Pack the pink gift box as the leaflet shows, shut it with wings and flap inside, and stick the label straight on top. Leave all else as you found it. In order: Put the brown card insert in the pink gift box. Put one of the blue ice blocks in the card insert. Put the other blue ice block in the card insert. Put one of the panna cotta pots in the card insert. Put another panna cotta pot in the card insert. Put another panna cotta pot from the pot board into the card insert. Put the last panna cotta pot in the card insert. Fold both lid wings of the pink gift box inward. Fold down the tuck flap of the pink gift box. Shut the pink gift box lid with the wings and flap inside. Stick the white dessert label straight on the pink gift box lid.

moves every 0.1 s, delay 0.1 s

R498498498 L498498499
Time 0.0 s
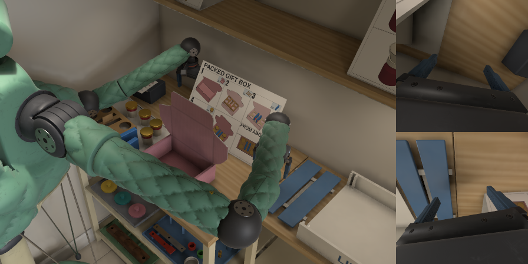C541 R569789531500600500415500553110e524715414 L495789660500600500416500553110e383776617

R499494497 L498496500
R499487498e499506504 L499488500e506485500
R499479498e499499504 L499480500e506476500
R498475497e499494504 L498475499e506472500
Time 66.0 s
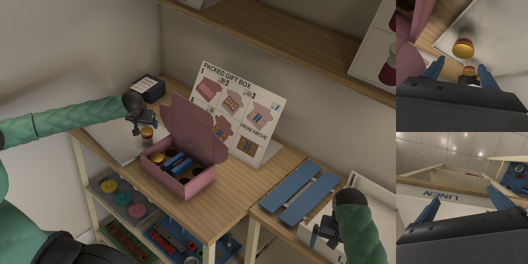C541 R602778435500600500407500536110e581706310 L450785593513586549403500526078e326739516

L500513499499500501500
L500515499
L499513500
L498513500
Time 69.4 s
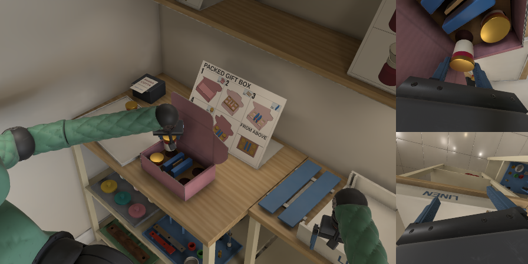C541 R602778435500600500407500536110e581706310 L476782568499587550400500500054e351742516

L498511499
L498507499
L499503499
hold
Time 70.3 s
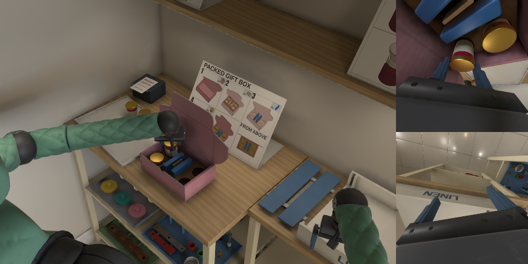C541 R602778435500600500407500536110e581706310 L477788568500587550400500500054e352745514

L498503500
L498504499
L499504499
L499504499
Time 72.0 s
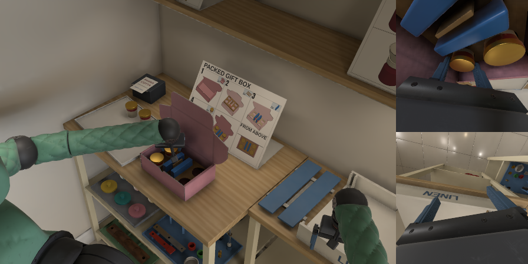C541 R602778435500600500407500536110e581706310 L477796569500587550400500500054e353749512

L499498500500500499505
L498498499
hold
hold
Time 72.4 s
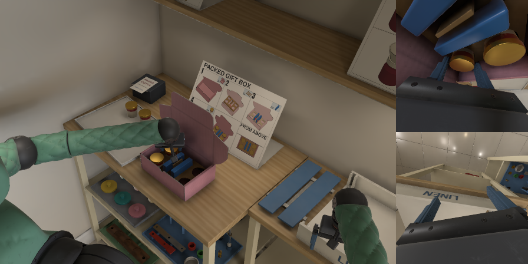C541 R602778435500600500407500536110e581706310 L477796569500587550400501500059e352749512

hold
L499493498
L499483496e507492504
L499475495
L499472495
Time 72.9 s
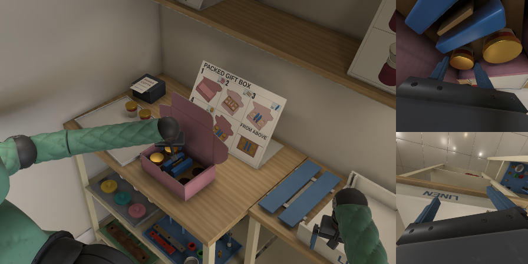C541 R602778435500600500407500536110e581706310 L477793568500587550400501500059e352748513

L497472494
L495473496499500500500
L485476503497501501500
L471481512493504501500e484488507
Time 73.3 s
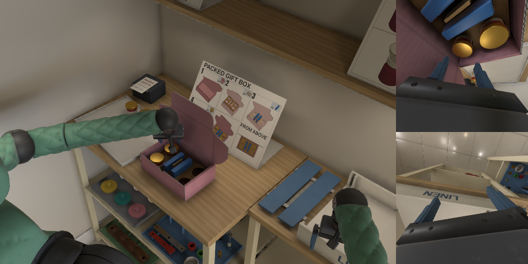C541 R602778435500600500407500536110e581706310 L476781566500587550400501500059e351744515

L461487522489505501505e477487507
L458491530488506501500e479488506
L462494534488506501510e486489505
L466495539488506501500e495488505
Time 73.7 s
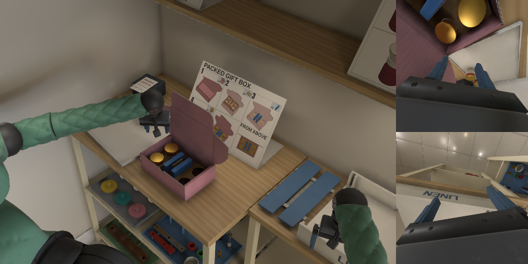C541 R602778435500600500407500536110e581706310 L464776573501592539400499506063e340739517

L472496542488505501505e505486506
L474498546488505501500
L479498547489505501503
L485499548490505501500
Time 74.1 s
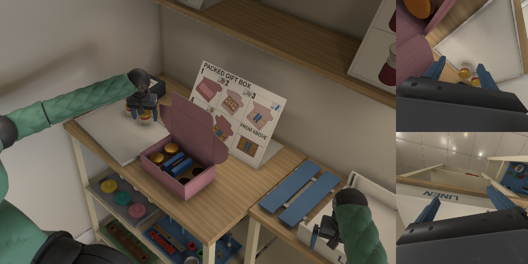C541 R602778435500600500407500536110e581706310 L449775594502598519401499515074e337733520

L491501547491505502500
L495502545493504502500
L498504538494503501500
L499509527496502501500
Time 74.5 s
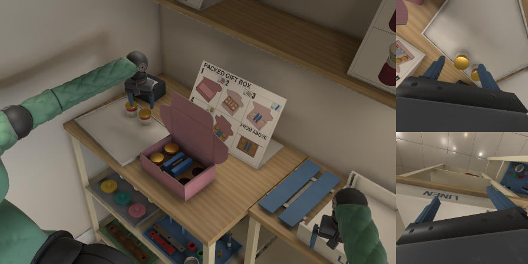C541 R602778435500600500407500536110e581706310 L445776615501600504403500523077e353724523

L499511516498502501500
L499511506
L498509500
L498509498
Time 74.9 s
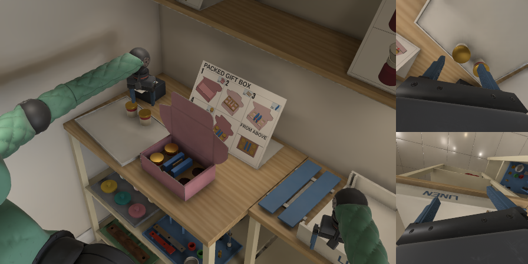C541 R602778435500600500407500535110e582705310 L445781623500600499403501525077e367719522

L498507498
hold
hold
L499498498
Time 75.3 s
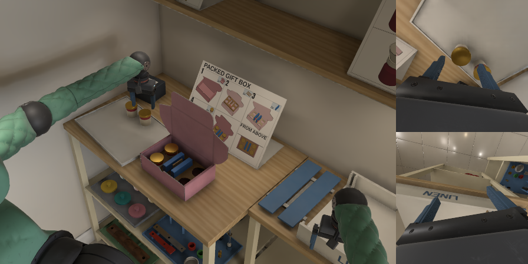C541 R602778435500600500407500536110e582705310 L445784623500600500403500525077e368721521

hold
L499501498
L499508497
L500513497
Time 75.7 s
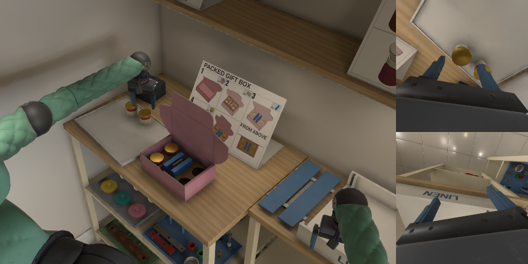C541 R602778435500600500407500536110e582705310 L445785623500600500403500525077e368721521

L499515497
L499513497
L498513497
L499509497
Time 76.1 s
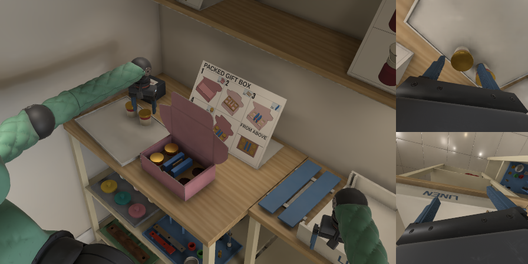C541 R602778435500600500407500536110e582705310 L446791623500600500403500525077e370723520

L498503497
hold
L498498498
L499498498500500500460
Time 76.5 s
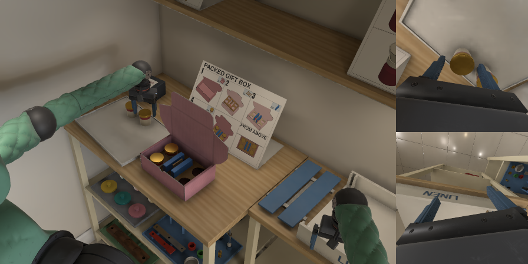C541 R602778435500600500407500536110e582705310 L446794623500600500403500525077e371725520

L499498498500500500460
L498498497500500499460
L497498497500500499460
L497499498500500500490
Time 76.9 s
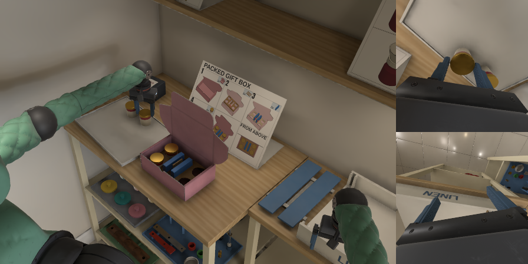C541 R602778435500600500407500535110e582705310 L446794623500600500403500525054e371724520

L498498498500500500490
L499498498500500500490
hold
hold
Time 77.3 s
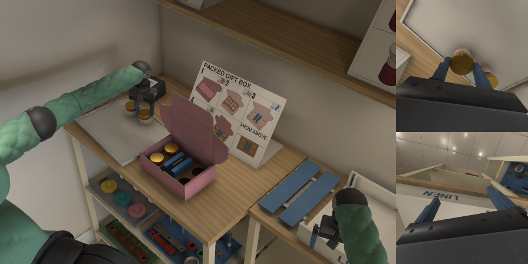C541 R602778435500600500407500536110e582705310 L446794623500600500403501525054e371724520

hold
hold
hold
L498487497
L498475495501501500500e504488503
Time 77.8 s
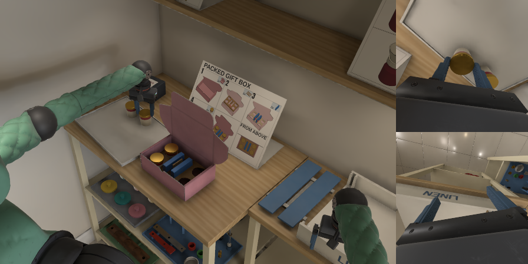C541 R602778435500600500407500536110e582705310 L446794623500600500403500525054e372724519

L501466484501506499500
L502463471500512499500
L505467460499517500500
L508473454499519500500
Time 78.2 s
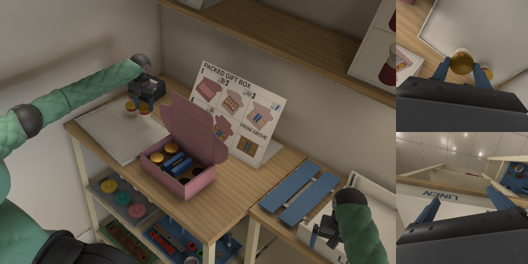C541 R602778435500600500407500536110e582705310 L447781614500600501407500537054e359724522

L512479450499519500500e486505499
L514483449499519500500e490504499
L517487449499519500500e497505498
L519490448499520500500e502507497
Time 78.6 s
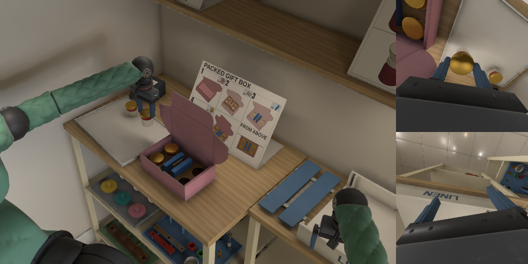C541 R602778435500600500407500536110e581705310 L452773593500600501421500562054e347727522

L521493449499519500500e508507497
L524496449499518499500e512507497
L526498451500517499500e516507497
L528499452500517500500e521506497
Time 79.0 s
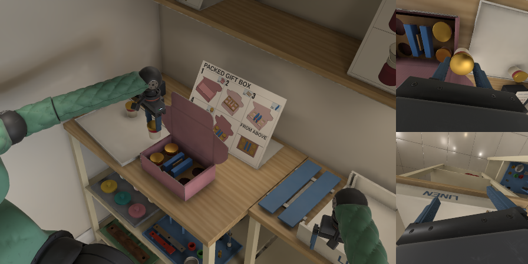C541 R602778435500600500407500536110e581705310 L462771572501600501441500581054e345730521

L529500451499518500500e524506496
L529501452499518500500e525505496
L529503452500518500500
L528504455500518500500
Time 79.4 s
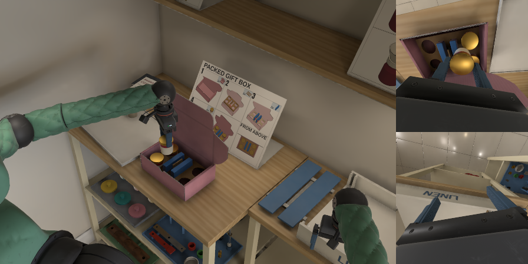C541 R602778435500600500407500536110e581705310 L475772551500600500464500593054e351732520

L528506455500519499500
L525509458500518499500
L521515464500515500500
L514518474500511500500
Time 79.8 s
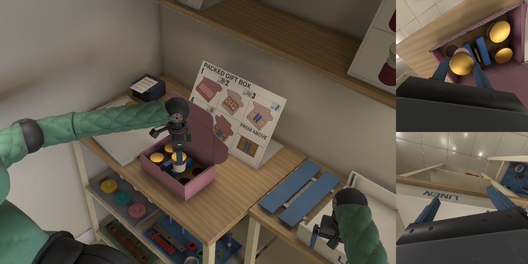C541 R602778435500600500407500536110e581706310 L487777532501600500491500600054e360736518

L508519484499507500500
L502515494
L499511499
L498508500
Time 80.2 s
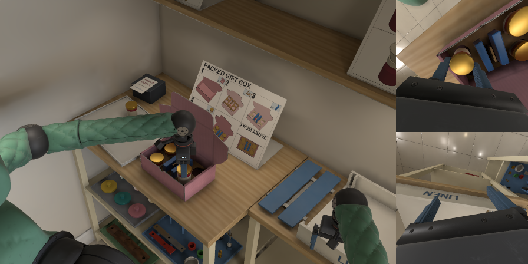C541 R602778435500600500407500536110e581706310 L490785527500600499499501600054e364739515

L498504499
hold
hold
hold
hold
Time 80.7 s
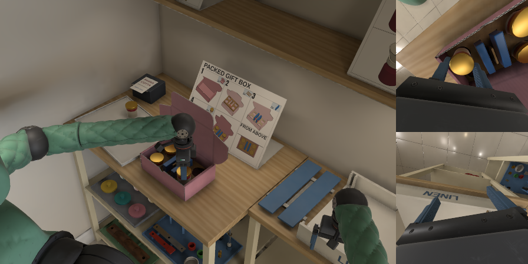C541 R602778435500600500407500536110e581706310 L490787527500600500499500600054e364741515

L499500500
L500503500501500500500
L500504499
L499503499
L499503500e507499499
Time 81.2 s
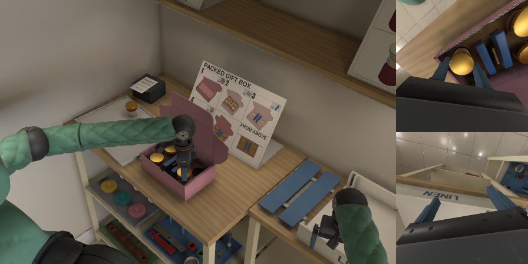C541 R602778435500600500407500536110e581706310 L491788527500600500499500600054e364741514

L499504500
L498503500
L498504499
L499503499
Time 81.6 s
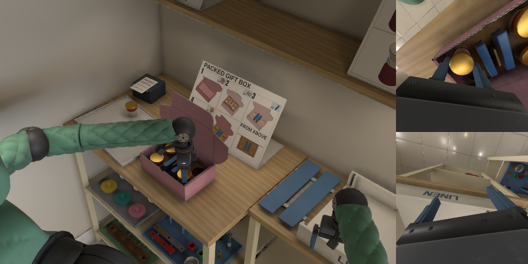C541 R602778435500600500407500536110e581706310 L491791527500600500499500600054e364741514

L499504499
L499504499
L499504499
L499503499
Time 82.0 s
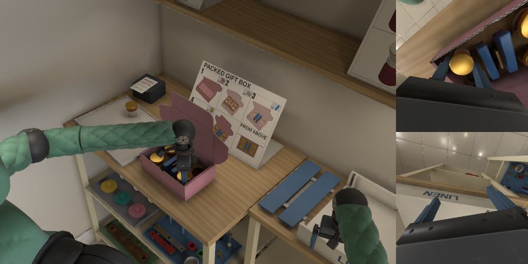C541 R602778435500600500407500536110e581706310 L491794527500600500499500600054e364743514

L498503499
hold
hold
hold
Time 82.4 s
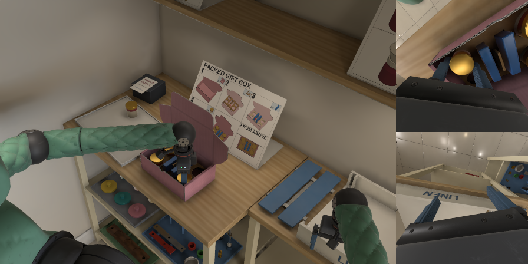C541 R602778435500600500407500536110e581706310 L490796527500600500499500600054e364744513

L499499500500500500510
L499499500500500500505
hold
hold
L499493499
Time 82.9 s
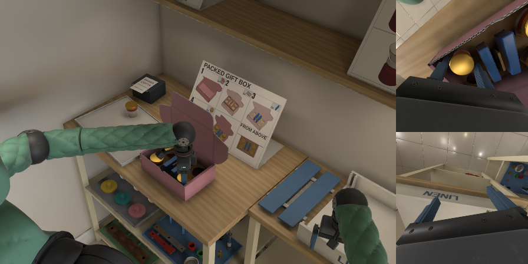C541 R602778435500600500407500536110e581706310 L491796527500600500499500600059e364744513

L499482499
L498474500
L497473501
L492475510500499498500
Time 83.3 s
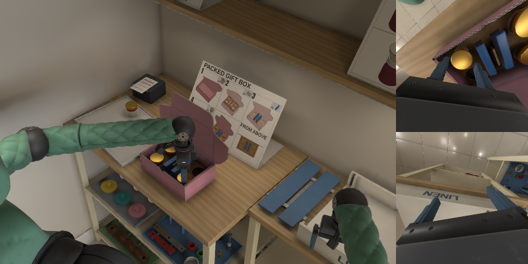C541 R602778435500600500407500536110e581706310 L490788527500600501499499600059e364741514

L485480524500498496500
L477485536500498495500
L475489542500498494500e479493506
L473492544500497494503e479493505
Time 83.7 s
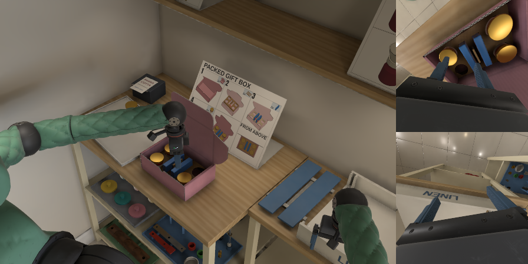C541 R602778435500600500407500536110e581706310 L484781539506600501497500600059e357738517

L473493545501497494500
L473494544501497494505
L473495544501497494500
L473494544501497494500
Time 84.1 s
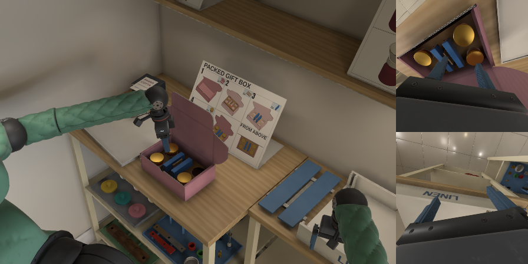C541 R602778435500600500407500536110e581706310 L473779559515599502492500600064e345736519

L473495545501497493500
L473496545501497493506
L474496543501497494500
L473496545501496494500e495494503
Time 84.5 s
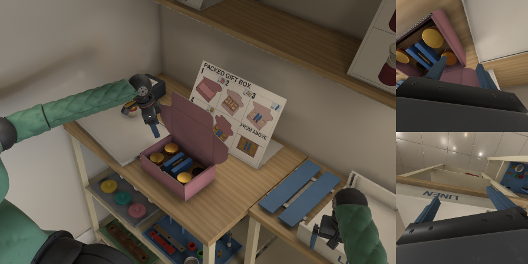C541 R602778435500600500407500536110e581706310 L462777578524597503488500599070e336735519

L474497545501497494500
L474497546501497494505
L475497545502497494500
L475497544502497494500
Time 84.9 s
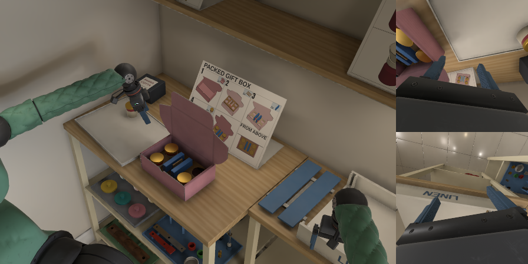C541 R602778435500600500407500536110e581706310 L451777599532595505483500599075e331733520

L474498545502496494500
L474498546502496493503
L475499545502497493500
L476500543502497494500
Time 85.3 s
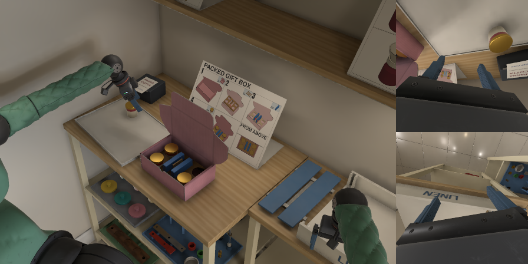C541 R602778435500600500407500536110e581705310 L440776619541591509478500598078e331732520

L477502541502497494500
L480505534501497495500
L485509524501497497500
L492511512501498498500
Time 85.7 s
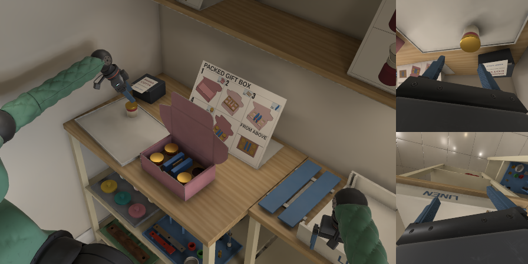C541 R602778435500600500407500536110e581705310 L431779636548587512475501597078e336730521

L496510504
L498508500501500500500e517497501
L499507499
L498505499
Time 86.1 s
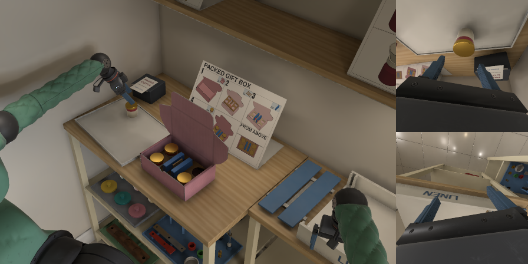C541 R602778435500600500407500536110e582705310 L430783638548587513474500596078e338730521

L499503498
hold
hold
hold
L499505498
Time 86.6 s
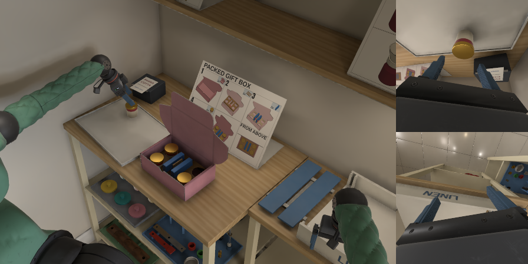C541 R602778435500600500407500536110e581705310 L430785638548587513474500596078e339731521

L499513498
L500516498
L499514498
L498512498
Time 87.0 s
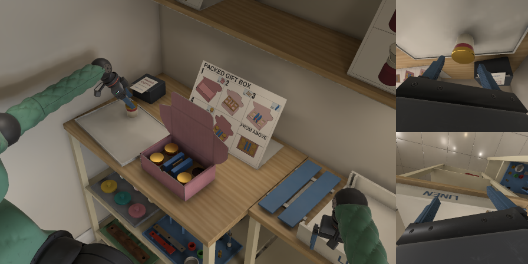C541 R602778435500600500407500536110e581705310 L431789638548587513474500597078e340732520

L498510499
hold
hold
L498498499500499499460
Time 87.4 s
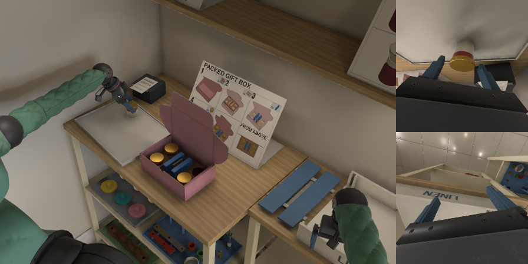C541 R602778435500600500407500536110e581705310 L431795638548587513474500597078e342734520

L498499498500499499460
L498499498500500500460
L499498499500500500460
L499498499500500500490
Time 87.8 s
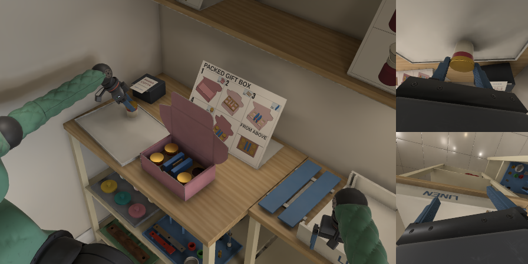C541 R602778435500600500407500536110e581705310 L431795638548586513473500596054e341735519

L499498499500500500490
L499498499500500500490
hold
hold
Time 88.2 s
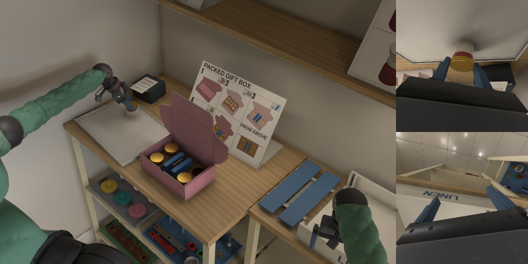C541 R602778435500600500407500536110e581705310 L431795638548587513473501596054e342734520

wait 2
L499487498
L500476494
L505472480501501500500
L512476464500503499500e481504498
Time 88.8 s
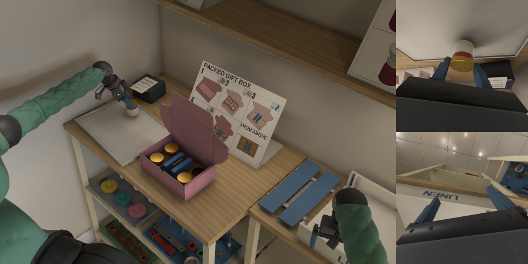C541 R602778435500600500407500536110e581705310 L431790637548587513473500596054e339734520

L517480454500504499500
L519484452500504499500
L522486450499504500500
L524487450499504500500
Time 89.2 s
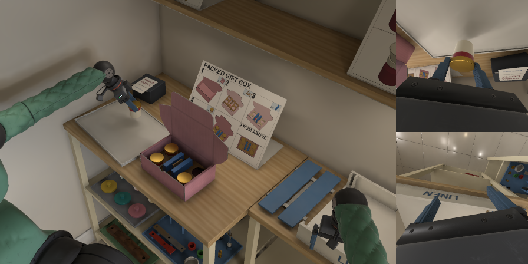C541 R602778435500600500407500536110e582705310 L438782619549586512477499597054e326737518

L526487452499504499500
L527486452500504499500
L528487453500504500500e508502500
L530488453499504500500
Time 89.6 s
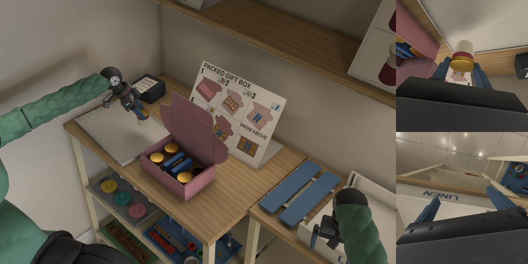C541 R602778435500600500407500536110e581706310 L449777599549586509483499598054e322740515

L532489454499504500500
L532492455500503499500
L532493457500503499500
L534494456500504500500
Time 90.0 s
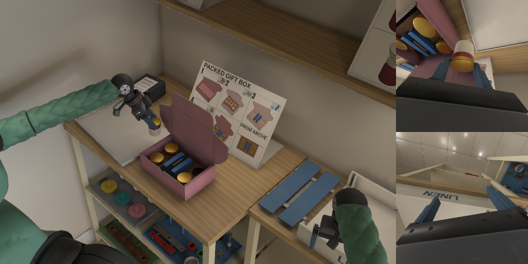C541 R602778435500600500407500536110e581706310 L461773581549587507487500599054e324742515

L536497456500504500500
L536501459500503500500e530506499
L538504461500503499500e534506499
L540505464500503499500e537506498
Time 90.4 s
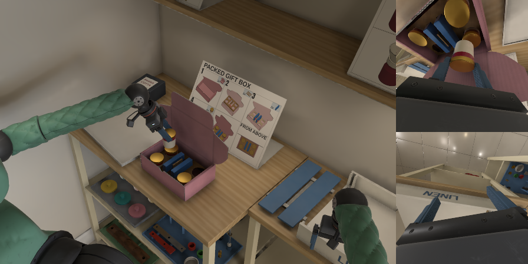C541 R602778435500600500407500536110e581706310 L479773561550587504493499600054e333745514

L541509465500503500500
L539511469500503500500
L534514474500503499500
L527516481500502499500
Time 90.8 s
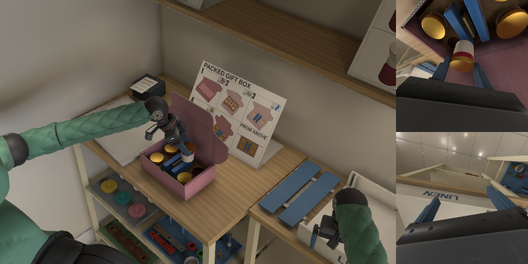C541 R602778435500600500407500536110e581706310 L497777546550587502497500600054e347748513

L515515489
L505513495
L499509498500500500500
L498507499
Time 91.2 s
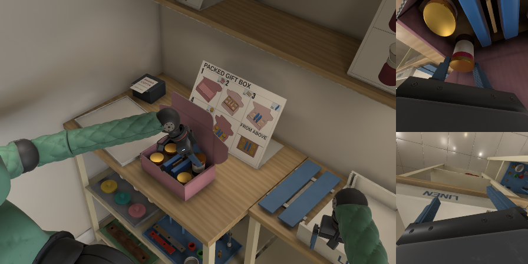C541 R602778435500600500407500536110e581706310 L505785541551586501499500600054e354752510

L499503500
L499500499
hold
hold
